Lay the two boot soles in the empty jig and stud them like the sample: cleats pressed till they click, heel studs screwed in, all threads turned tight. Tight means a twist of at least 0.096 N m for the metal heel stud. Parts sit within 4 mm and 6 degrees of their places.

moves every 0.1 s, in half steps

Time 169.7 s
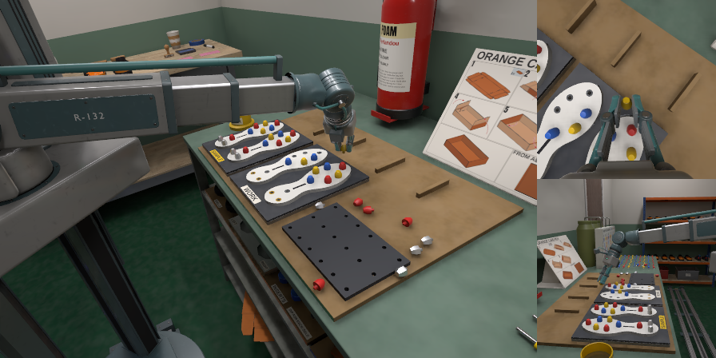C533 R537611456519584551593502462017e503559420

R441500543539510477500
R436500539538514479500
R429502535538518479500
R426506533535520480500
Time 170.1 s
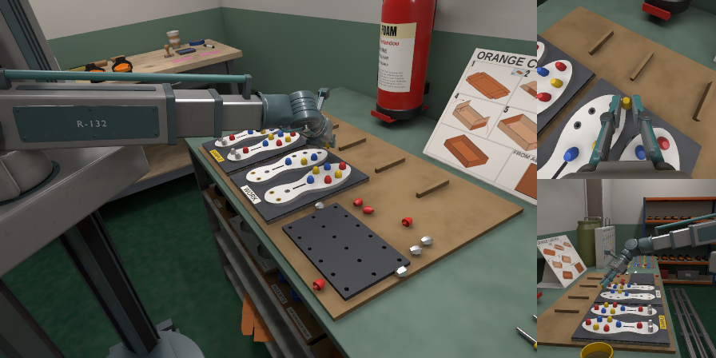C533 R526611464533567566590499456017e484567417

R424510529530522484500
R425514523525522488500
R440516516516516494500
R458518509506508499500
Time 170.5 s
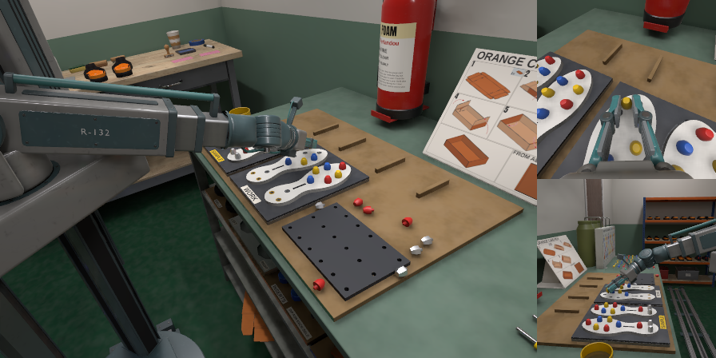C533 R514613468547553571583500445017e465574418

R478512505
hold
R497502501
hold
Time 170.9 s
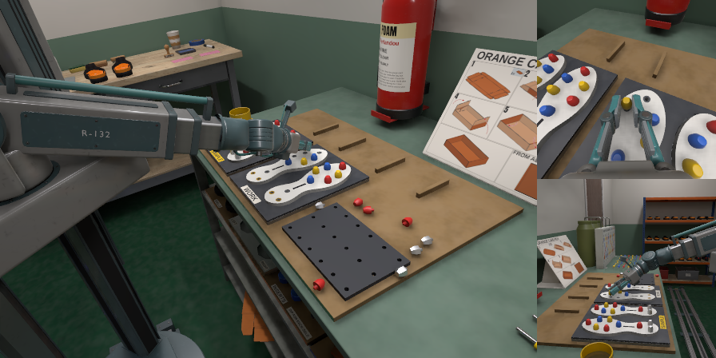C533 R511615468547553570583500444017e463575419

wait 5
R500506500
R498510499
R499512497
R501510498
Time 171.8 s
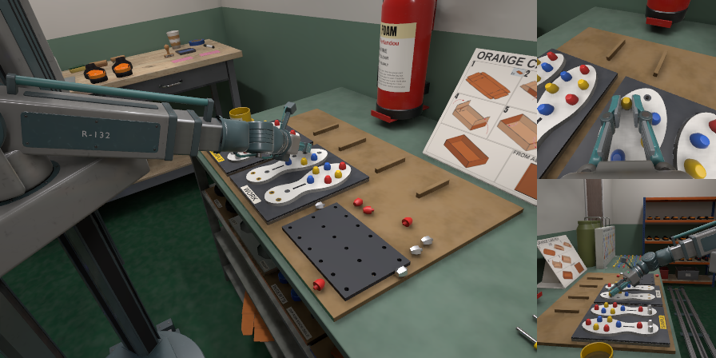C533 R511616468547553570583500444017e463576419

R500510500
R500510500
hold
R500504500
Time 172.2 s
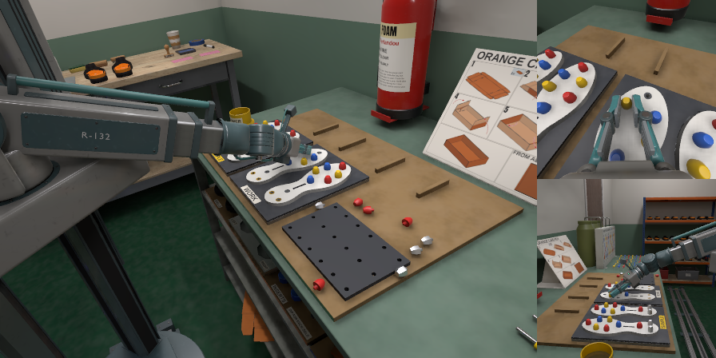C533 R511617468547553570583500444017e463578419

hold
hold
R500502500500500500510
R500502500500500500509
